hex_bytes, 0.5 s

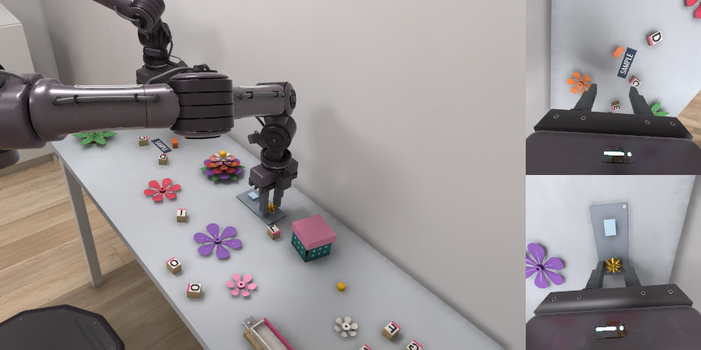R 69 702 795, 0 100 -1, 77 1 64, 33. L -250 625 1108, 0 100 0, -60 0 -80, 60. Base. Camera 733, 4 61 79, 100 -7 0

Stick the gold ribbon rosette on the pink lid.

7D58026DE7F580180EB64800800800800800800755800800800
